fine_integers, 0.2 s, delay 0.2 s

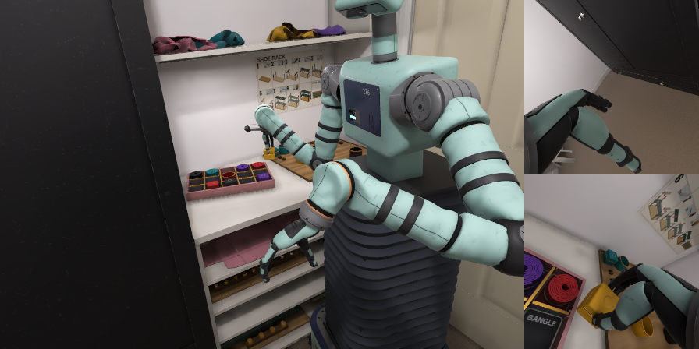R 243 -518 124, 0 0 -100, -40 -92 0, 41, tips 12 12 105, 17 65 105, 3 65 105. L 417 310 163, 0 0 -100, -100 0 0, 81, tips 13 10 103, 18 -89 104, 3 -90 105. Base. Camera 554 799 590, -18 -90 -40, -97 24 -9
24332,-51808,12436,30720,-6408,-66,4068,1230,1170,10452,1734,6465,10502,300,6532,10476,41713,30995,16259,22204,-22195,-17,8060,1269,1033,10331,1783,-8904,10426,346,-8954,10525,0,0,0

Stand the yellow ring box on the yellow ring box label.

31640,-45421,12035,31246,-2954,-24,2623,1358,3164,10070,1701,5214,10288,327,5889,10360,41713,30995,16256,22205,-22202,9,8060,1268,1033,10331,1783,-8904,10426,346,-8954,10525,5,-23,0
